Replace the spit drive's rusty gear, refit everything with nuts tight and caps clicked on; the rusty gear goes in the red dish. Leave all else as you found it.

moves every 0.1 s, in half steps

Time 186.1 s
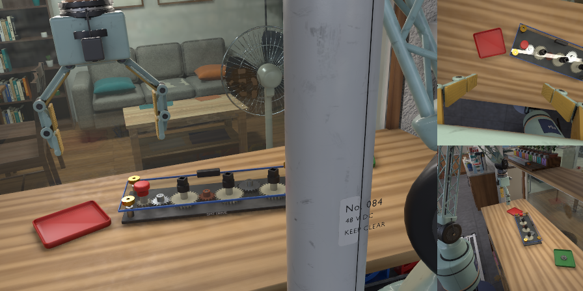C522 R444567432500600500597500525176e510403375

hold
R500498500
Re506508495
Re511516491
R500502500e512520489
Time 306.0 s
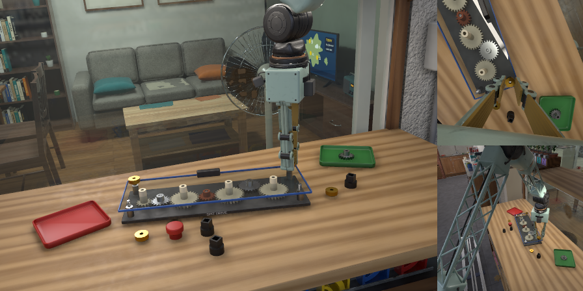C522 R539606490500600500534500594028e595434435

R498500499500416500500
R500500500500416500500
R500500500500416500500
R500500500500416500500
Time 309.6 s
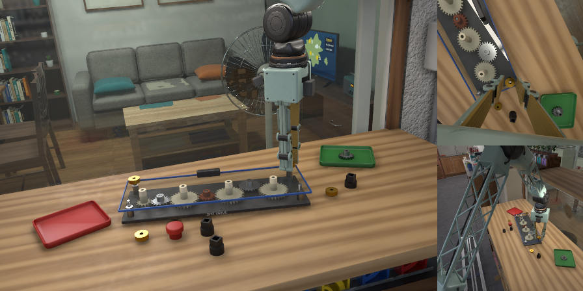C522 R539606490500600500553500585037e595433435

R500500500500582500500
R500500500500584500500
R500500500500584500500
R500500500500584500500
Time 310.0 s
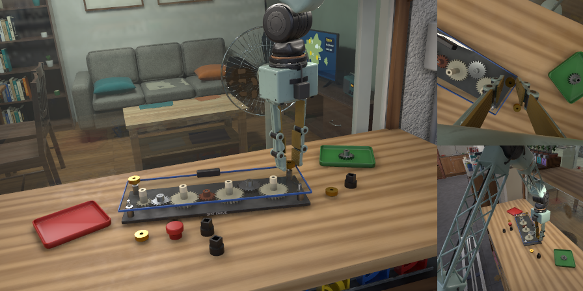C522 R539606490500600500592500539037e595433435

R500500500500584500500
R500500500500584500500
R500500500500582500500
R500500500500582500500
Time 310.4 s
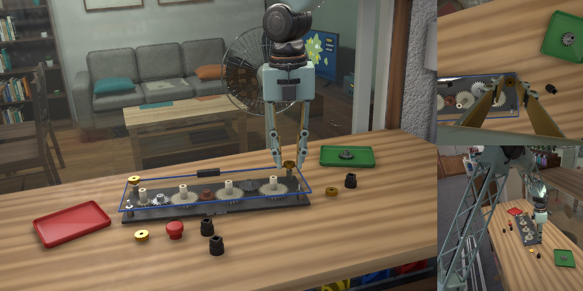C522 R539606490500600500598500478037e595434435

R500500500500584500500
R500500500500584500500
R500500500500584500500
R500500500500580500500
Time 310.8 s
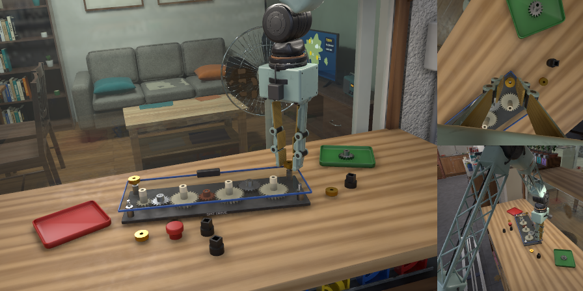C522 R539606490500600500567500425037e595434435

R500500500500552500500
R500500500500520500500
hold
R500500500500498500463
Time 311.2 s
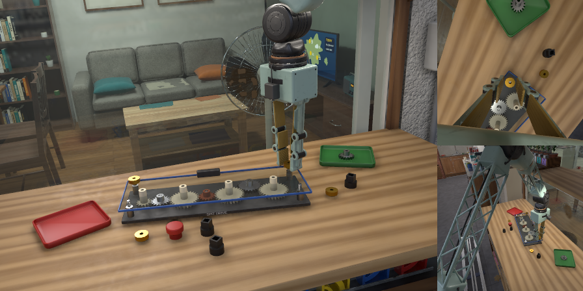C522 R539606490500600500554500416037e595434435

hold
hold
hold
hold
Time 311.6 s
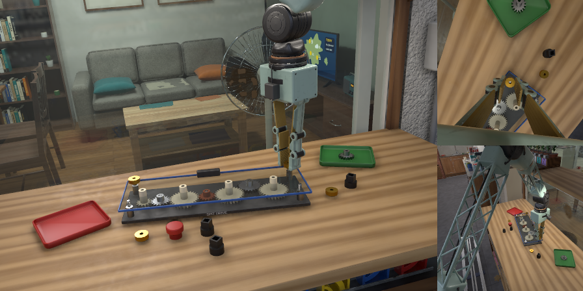C522 R539606490500600500554500416027e595434435

hold
hold
hold
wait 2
R500500500500466500500
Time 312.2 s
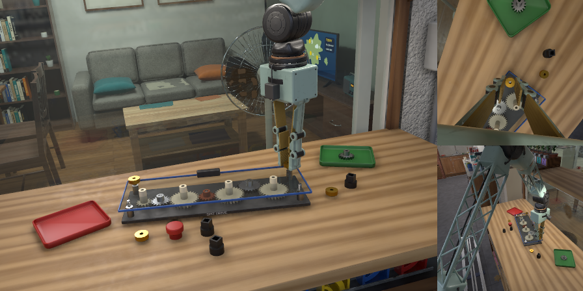C522 R539606490500600500554500416026e595434435

R500500500500432500500
R500500500500416500500
R500500500500416500500
R500500500500416500500
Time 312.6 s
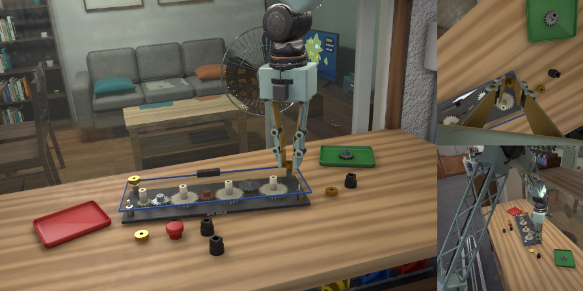C522 R539606490500600500590500457026e595434435

R500500500500416500500
R500500500500418500500
R500500500500416500500
R500500500500416500500
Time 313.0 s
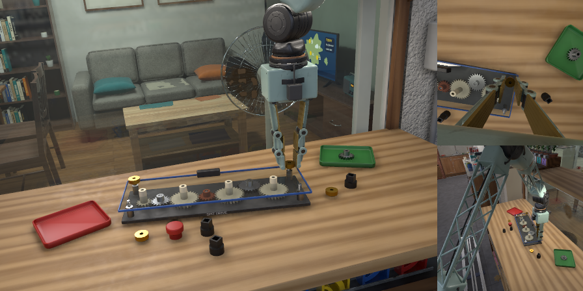C522 R539606490500600500598500518026e595433435

R500500500500416500500
R500500500500418500500
R500500500500418500500
R500500500500416500500
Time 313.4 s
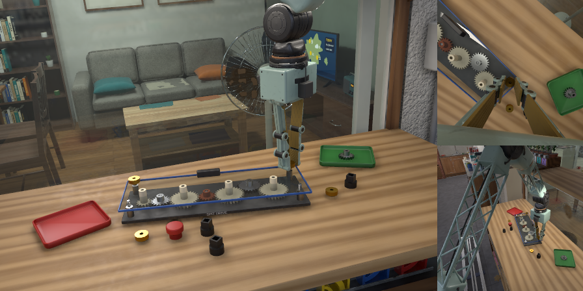C522 R539606490500600500570500571026e595433435

R500500500500416500500
R500500500500416500500
R500500500500416500500
R500500500500416500500
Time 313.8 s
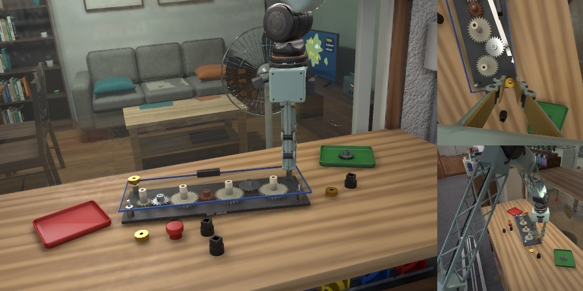C522 R539606490500600500515500599026e596433435

R498500499500416500500
R500500500500416500500
R500500500500416500500
R500500500500416500500
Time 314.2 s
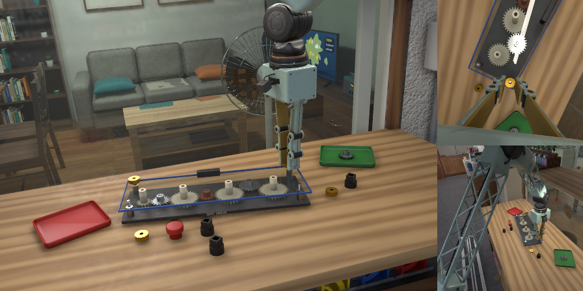C522 R539606490500600500455500589026e596433435

R498500499500416500500
R498500499500418500500
R500500500500418500500
R500500500500416500500
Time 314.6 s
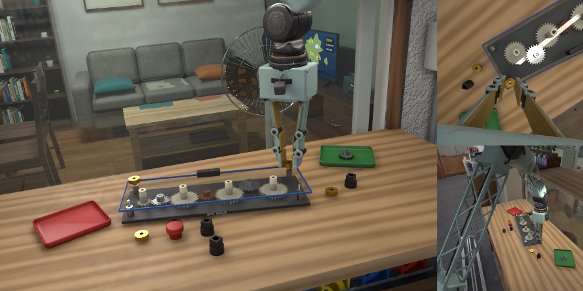C522 R539606490500600500412500547026e595433435

R500500500500416500500
R498500499500416500500
R498500499500416500500
R500500500500416500500
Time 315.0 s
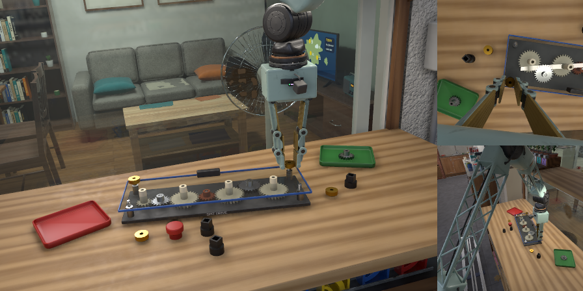C522 R539606490500600500401500487026e595433435

R500500500500430500510
R500500500500460500500
hold
hold
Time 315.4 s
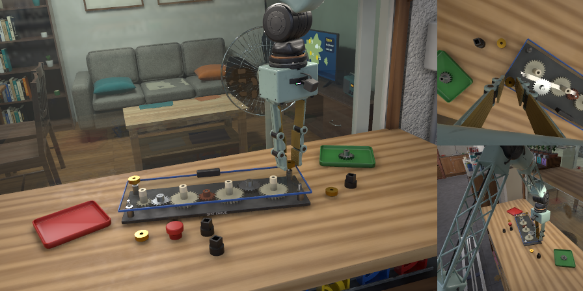C522 R539606490500600500411500455037e595433435

hold
hold
R500500500500514500500
R500500500500546500500
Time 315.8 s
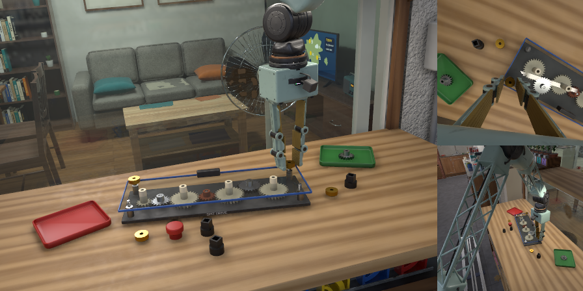C522 R539606490500600500407500462037e595433435

R500500500500572500500
R500500500500582500500
R500500500500584500500
R500500500500584500500
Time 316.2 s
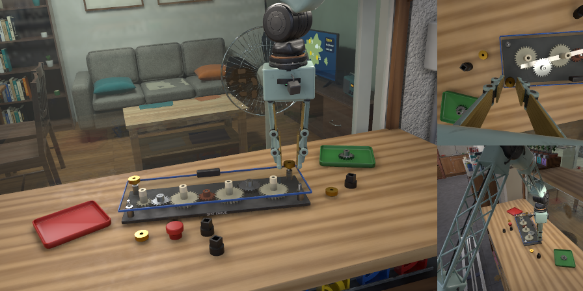C522 R539606490500600500402500522037e595433435

R500500500500584500500
R500500500500584500500
R500500500500584500500
R500500500500582500500
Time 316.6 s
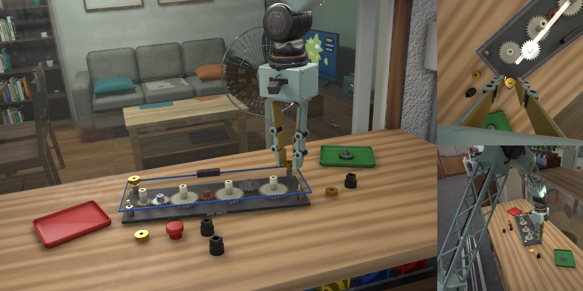C522 R539606490500600500433500574037e595433435

R500500500500582500500
R500500500500584500500
R500500500500584500500
R500500500500584500500
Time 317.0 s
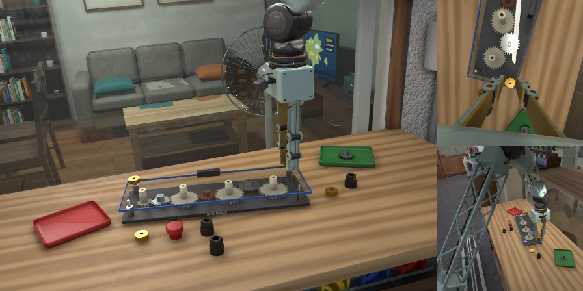C522 R539606490500600500489500599037e595433435

R500500500500584500500
R500500500500584500500
R500500500500584500500
R500500500500582500500
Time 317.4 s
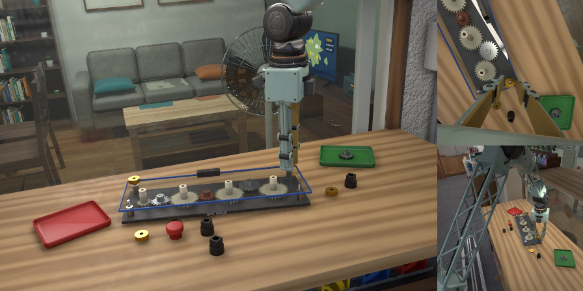C522 R539606490500600500549500587037e595433435

R500500500500582500500
R500500500500584500500
R500500500500584500500
R500500500500584500500
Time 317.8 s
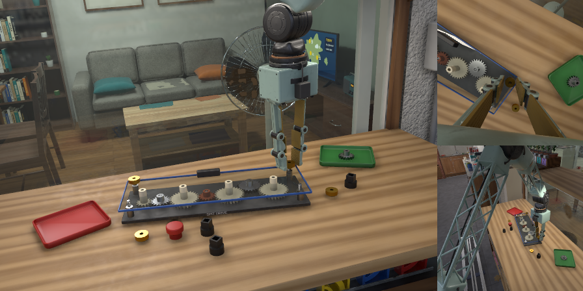C522 R539606490500600500590500543037e595433435

R500500500500584500500
R500500500500582500500
R500500500500582500500
R500500500500584500500
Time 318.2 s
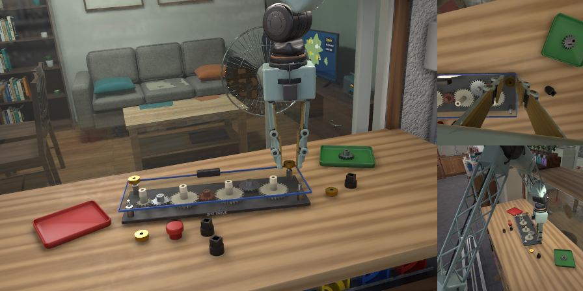C522 R539606490500600500598500483037e595433435

R500500500500584500500
R500500500500584500500
R500500500500584500500
R500500500500582500500
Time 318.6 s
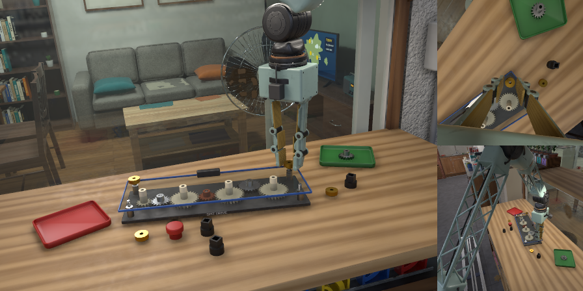C522 R539606490500600500570500428037e595434435

R500500500500582500500
R500500500502584501500
R500500500502580501500
R498500499500552500500
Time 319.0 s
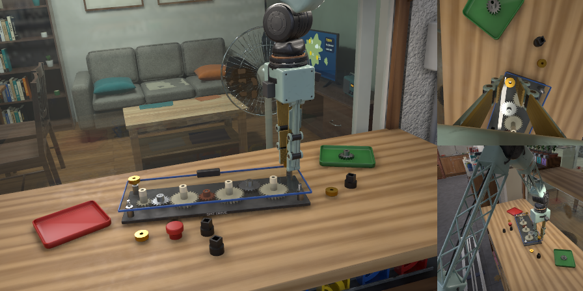C522 R539606490500600500519500402037e595433435

hold
R500500500500502500500
R500500500500500500463
R500500500
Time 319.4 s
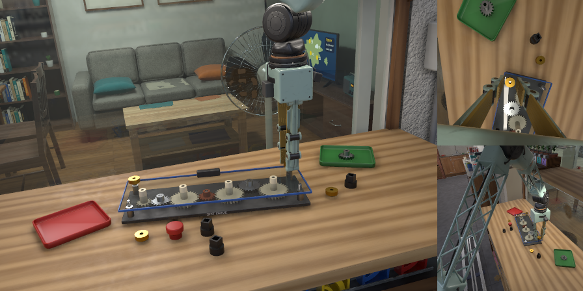C522 R539606490500600500515500401033e595433435

hold
hold
hold
hold
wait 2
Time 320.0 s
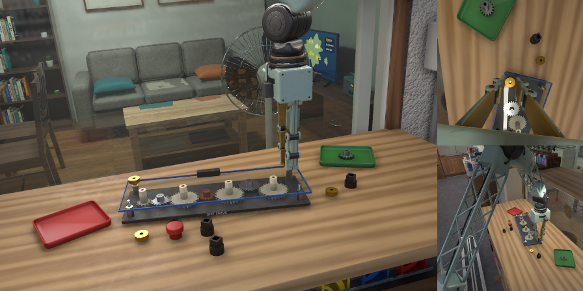C522 R539606490500600500515500401028e595434435

R500500500500464500500
R500500500500430500500
R500500500500416500500
R500500500500418500500
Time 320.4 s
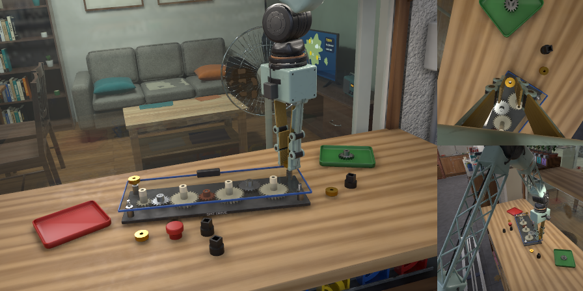C522 R539606490500600500553500415028e595434435

R500500500500418500500
R500500500500416500500
R500500500500416500500
R500500500500416500500
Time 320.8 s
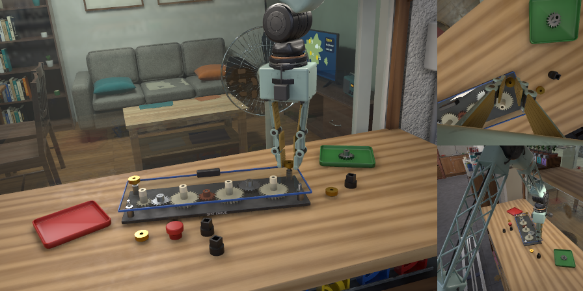C522 R539606490500600500592500461028e595433435

R500500500500416500500
R500500500500416500500
R500500500500416500500
R500500500500416500500
